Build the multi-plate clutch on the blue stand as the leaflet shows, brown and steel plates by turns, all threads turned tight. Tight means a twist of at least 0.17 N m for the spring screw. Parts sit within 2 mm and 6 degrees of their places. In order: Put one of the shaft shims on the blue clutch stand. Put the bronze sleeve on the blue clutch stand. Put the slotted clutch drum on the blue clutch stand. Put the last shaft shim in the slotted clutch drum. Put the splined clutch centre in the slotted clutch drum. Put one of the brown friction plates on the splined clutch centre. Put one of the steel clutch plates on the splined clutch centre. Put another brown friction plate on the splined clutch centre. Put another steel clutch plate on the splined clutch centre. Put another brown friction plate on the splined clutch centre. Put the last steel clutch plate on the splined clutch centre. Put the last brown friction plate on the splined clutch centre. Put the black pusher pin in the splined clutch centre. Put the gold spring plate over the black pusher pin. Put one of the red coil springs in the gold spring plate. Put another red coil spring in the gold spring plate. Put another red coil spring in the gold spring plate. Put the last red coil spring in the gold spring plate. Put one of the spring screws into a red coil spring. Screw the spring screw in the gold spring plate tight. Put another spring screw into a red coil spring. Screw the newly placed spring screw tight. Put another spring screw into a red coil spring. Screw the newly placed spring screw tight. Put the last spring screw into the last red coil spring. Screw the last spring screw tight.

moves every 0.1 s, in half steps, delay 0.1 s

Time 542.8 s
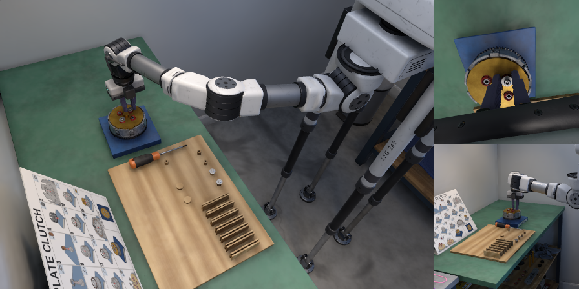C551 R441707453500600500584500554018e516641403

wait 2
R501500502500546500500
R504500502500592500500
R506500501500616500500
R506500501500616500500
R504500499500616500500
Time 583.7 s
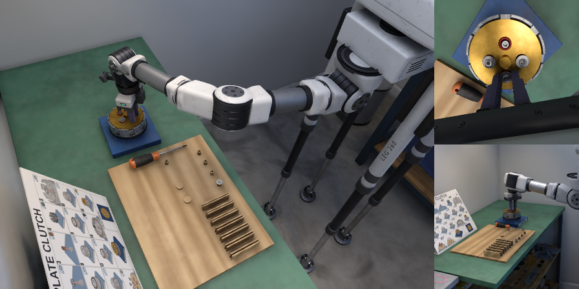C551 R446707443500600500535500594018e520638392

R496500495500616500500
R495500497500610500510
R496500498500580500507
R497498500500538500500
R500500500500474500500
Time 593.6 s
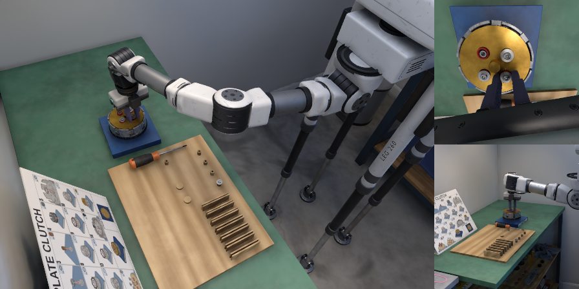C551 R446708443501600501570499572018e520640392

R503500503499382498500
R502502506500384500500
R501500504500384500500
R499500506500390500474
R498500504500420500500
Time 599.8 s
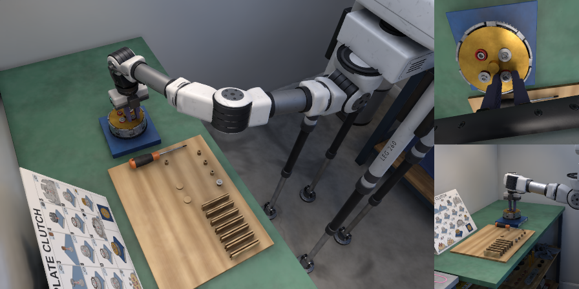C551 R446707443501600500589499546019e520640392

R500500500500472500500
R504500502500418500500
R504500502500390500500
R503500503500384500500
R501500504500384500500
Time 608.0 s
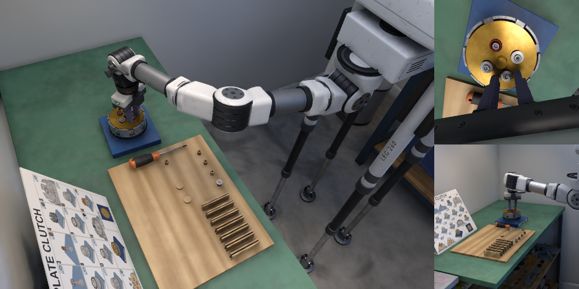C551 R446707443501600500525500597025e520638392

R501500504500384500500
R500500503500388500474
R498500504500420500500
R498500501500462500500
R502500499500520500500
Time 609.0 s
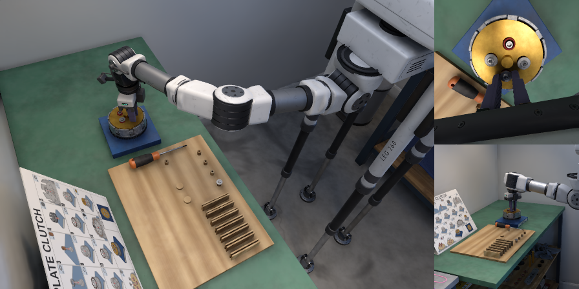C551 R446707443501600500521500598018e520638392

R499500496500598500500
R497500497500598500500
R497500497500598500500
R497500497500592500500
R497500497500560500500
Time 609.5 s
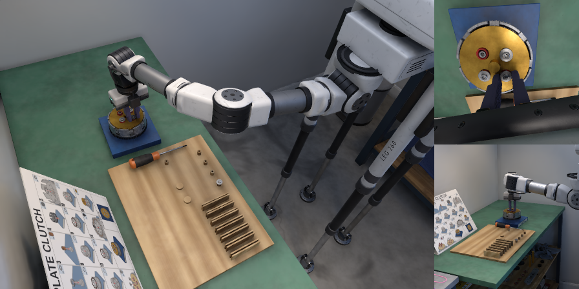C551 R446707443501600500588499548018e520640392

hold
hold
hold
R499500498500500500510
R499500498500500500507
hold
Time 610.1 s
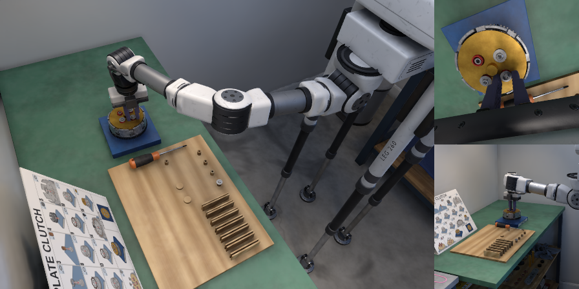C551 R446707443501600500593499538018e520640392

hold
hold
hold
hold
hold
R501500502500474500500
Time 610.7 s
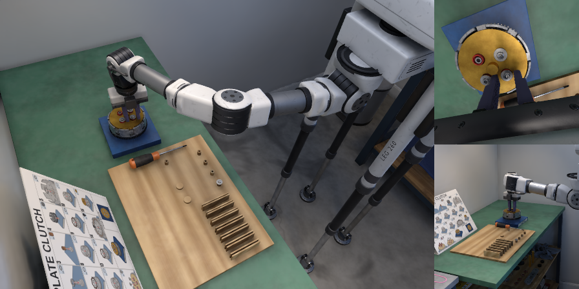C551 R445707442501600500592499538025e520640392

R503500503500430500500
R503500503500396500500
R503500503500386500500
R503502503500384500500
R504502505500384500500
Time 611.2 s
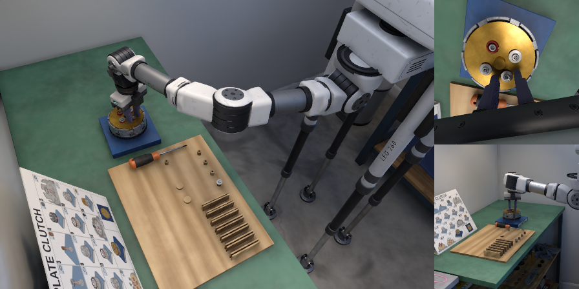C551 R446707443500600501534499594025e520639392

R502500506499384498500
R499500506499384498500
R498500504500402500474
R498500501500438500500
R500500497500490500500
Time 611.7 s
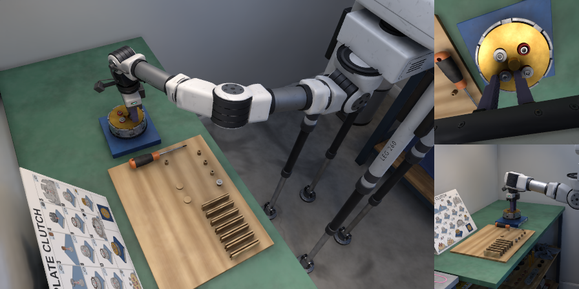C551 R446707444501600500450500587024e520637393

R500500497500546500500
R500500497500584500500
R500500497500598500500
R499500496501600502500
R499500496500598500500
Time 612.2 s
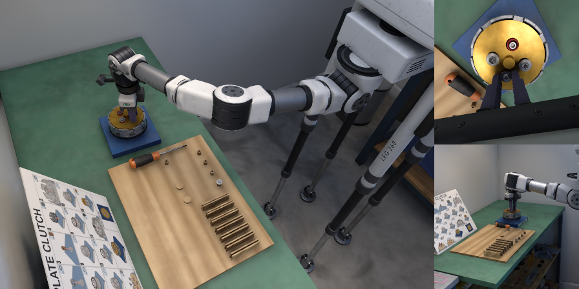C551 R446707444501600500503500600019e520638393

R499500496500598500500
R499500496500600500500
R499500496500600500500
R497500497500598500500
R496500498500578500500
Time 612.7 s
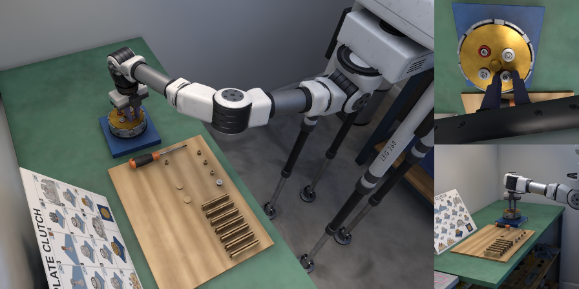C551 R446707443501600500584499555019e520640392

R497500500500542500500
R499500498
hold
hold
R499500498500500503510
R499500498498500501507
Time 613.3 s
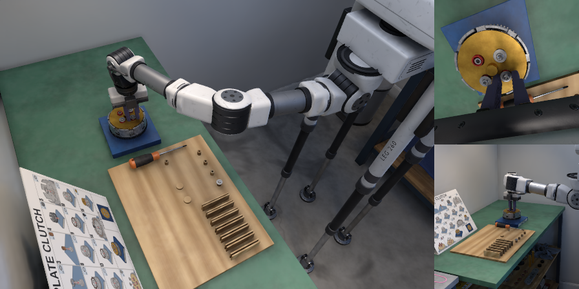C551 R446707443501600500592499539018e520641392

R499500498500500500500
hold
R501500502500476500500
R503500503500432500500
R503500503500396500500
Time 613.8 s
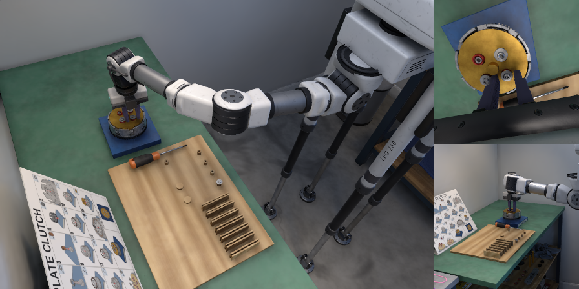C551 R445707442501600500590499544025e520640392

R503500503500384500500
R503500503500384500500
R504500505499384498500
R501500504499384498500
R499500506500384500500
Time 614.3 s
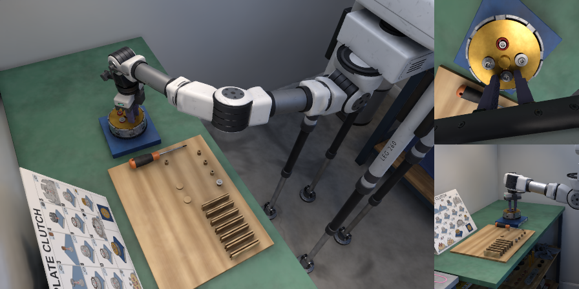C551 R446707443501600500504500600025e520638393

R500500503500402500474
R500500503500438500500
R500500500500494500500
R500500497500554500500
R501500494500592500500
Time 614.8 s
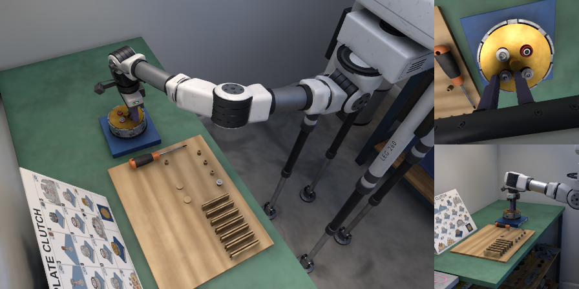C551 R446707444501600500456500590019e520637393

R500500497500608500500
R499500496500610500500
R499500496500610500500
R499500496500610500500
R497500497501610502500
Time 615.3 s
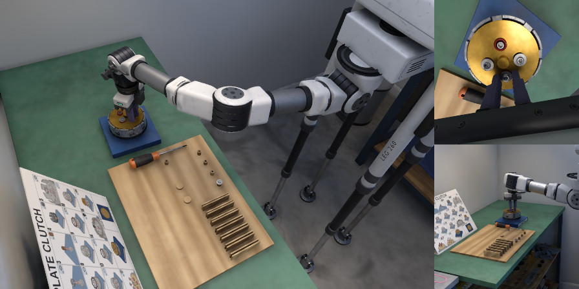C551 R446707443501600500547499588019e520639392

R497500497501588502500
R497500497500546500500
R499500498
hold
hold
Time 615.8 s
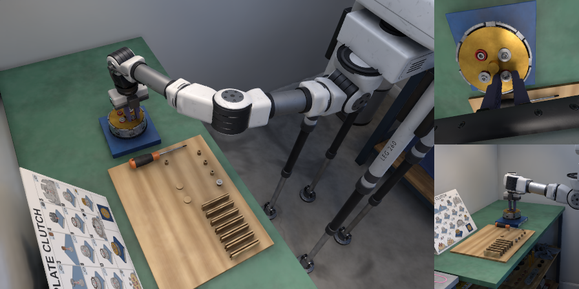C551 R446707443501600501583499556018e520640392

R499500498498500501510
R499500498498500501507
hold
hold
R505492496500500500504
R517478489
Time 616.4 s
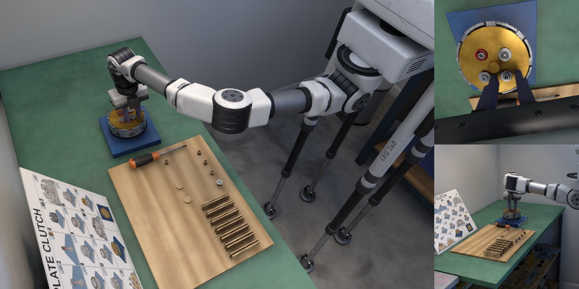C551 R446707442501600500583500556025e520640391

R541472474
R567478456
R587492442
R594504439
R596516440
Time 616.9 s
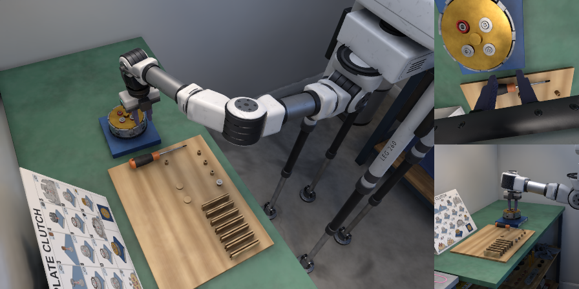C551 R460703433500600500583500556032e532634373

R593524440500498500500
R591526441
R591528441
R591528441
R592528438
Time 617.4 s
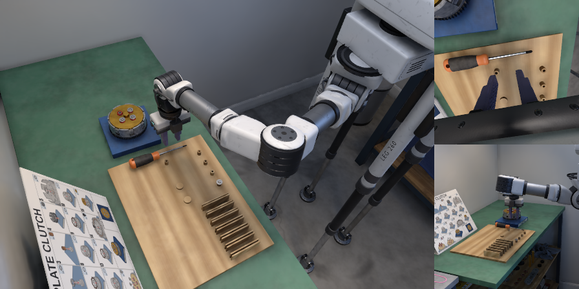C551 R484709417499600500583501556032e551634354

R591526441
R591524441502498499500
R591524441
R590522440
R578520450
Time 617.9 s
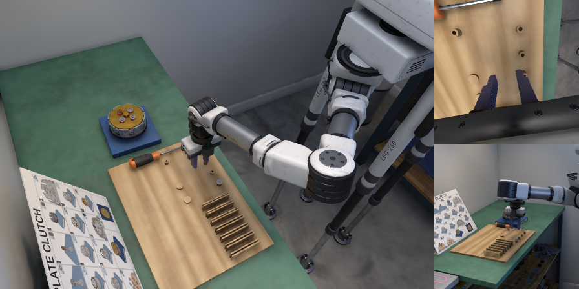C551 R505715403499600500582500557032e571634344

R558522463
R535518479
R514510491
hold
hold
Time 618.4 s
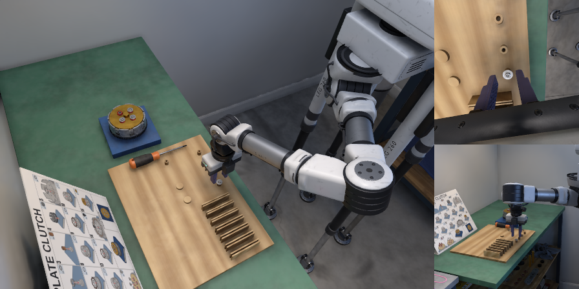C551 R518719394500600500582500557032e586634340

hold
R500510500
R501520502499498498500
R501524502
R498522501
R500514500
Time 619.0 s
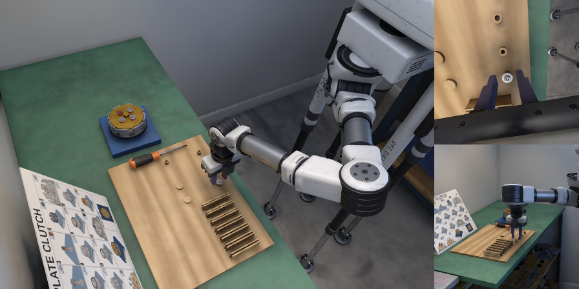C551 R518723395500600500582500558032e584636340

hold
hold
R500500500500500500468
hold
hold
hold
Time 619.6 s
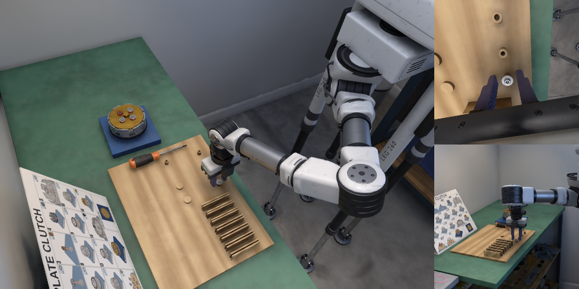C551 R518724395500600500582500558023e584637340

hold
hold
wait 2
R500480500
R494458502
R470452517500494500500
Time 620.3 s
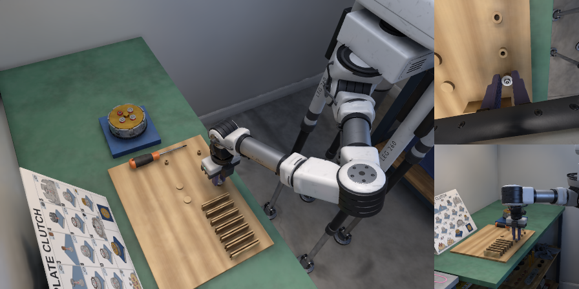C551 R518722395500600500582500558018e584634340

R441458535500486500500
R421468549500482500500
R412474554500482500500
R411478555500482500500
R411476555500480503500
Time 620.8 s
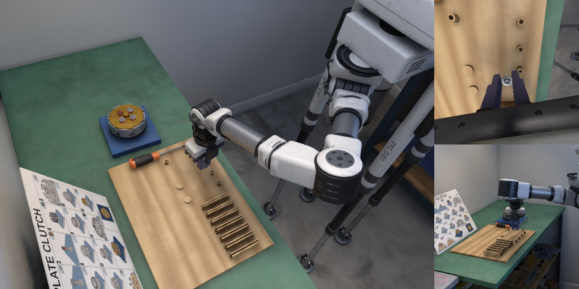C551 R501712405501600500574499568018e564632347

R411476555500480503500
R411474555500480500500
R409474556500480500500
R409474556498480501500
R411474555500482503500
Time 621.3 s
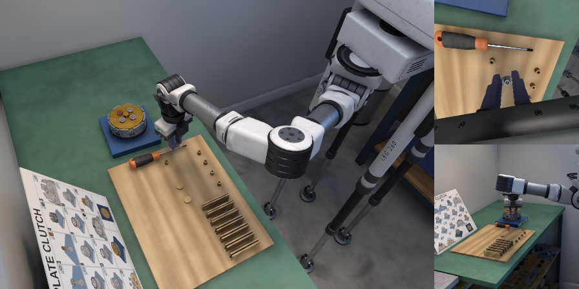C551 R478706420501600500560500580018e542632362

R411474555501482502500
R411474555501480502500
R409476556498480501500
R409480556498480501500
R409484556498480501500
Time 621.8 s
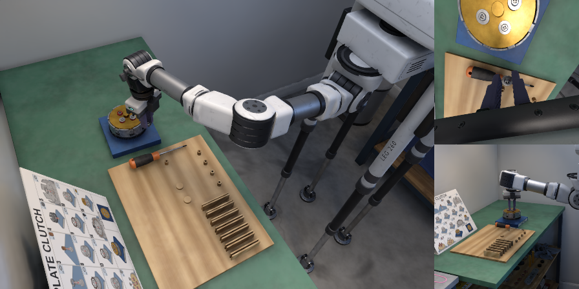C551 R457700433501600500547500588018e529632378

R408494555500482503500
R412504554500482503500
R430514541501486502500
R453518528498490501500
R476514512
